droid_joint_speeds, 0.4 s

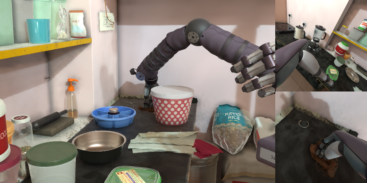R joints 45 41 -41 75 -7 36 87, 181 -876 13, 24 -4 -97, -80 -57 -17, 0, tips 16 60 132, 21 38 137, 5 36 135, -12 40 134, -28 45 121. L joints -76 -1 -60 111 36 20 5, 565 49 365, 13 -83 -54, -99 -12 -4, 114, tips 15 24 137, 21 -109 141, 4 -109 141, -13 -110 136, -28 -111 118. Torso joints 464. Camera 995 347 439, -52 -82 -23, -85 53 0

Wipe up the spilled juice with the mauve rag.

[-0.05, -0.02, -0.03, 0.06, 0.00, -0.02, 0.01, 1.00, 0.000, 0.000, 0.000, 0.000, 0.000, 0.000, 0.000, 0.000, 0.000, 0.000, 0.000, 0.000, 0.000, 0.000, 0.000, 0.00, 0.00, 0.00, 0.00, 0.00, 0.00, 0.00, 0.00, 0.000, 0.000, 0.000, 0.000, 0.000, 0.000, 0.000, 0.000, 0.000, 0.000, 0.000, 0.000, 0.000, 0.000, 0.000, 0.000]
